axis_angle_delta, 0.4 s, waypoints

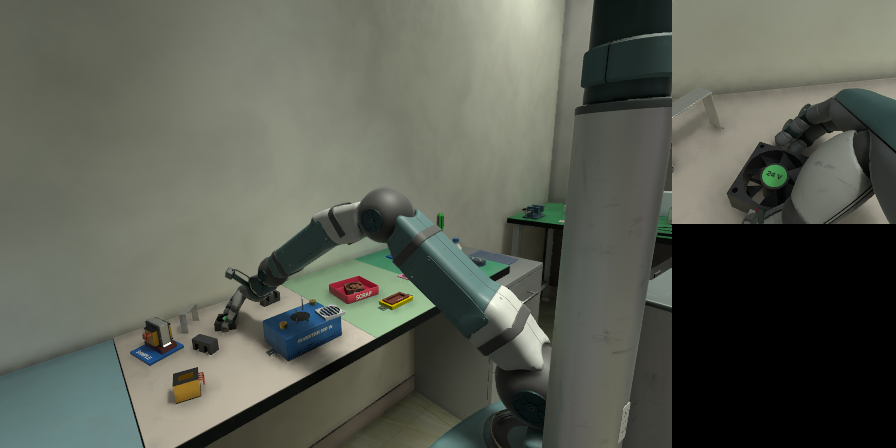R 738 293 22, 18 61 -77, 93 -36 -7, 66, tips 15 6 124, 24 87 125, 6 88 125. Camera -162 460 469, 84 -50 -22, -52 -85 -5

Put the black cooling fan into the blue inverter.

position: -0.1 -0.1 0.0; rotation: 0.84 -0.04 -0.54 1.5; gripper: 3.9; thumb: 0.0 0.8 0.0; index: 0.0 -0.9 0.0; middle: 0.0 -0.9 0.0
